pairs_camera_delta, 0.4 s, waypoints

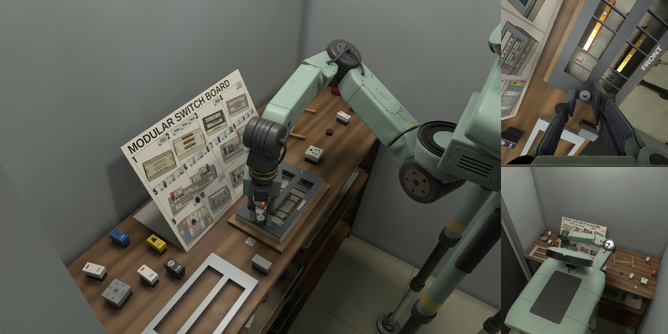R 25 117 893, -1 73 69, 100 6 -4, 25. Base. Camera 1566, 1 -73 -69

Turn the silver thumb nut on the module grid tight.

position x=+0 y=+1 z=-1 rotation rx=+0.6 ry=-34.0 rz=-32.3 grip=+5 | base forward=+0 left=+0 turn_left=+0.0
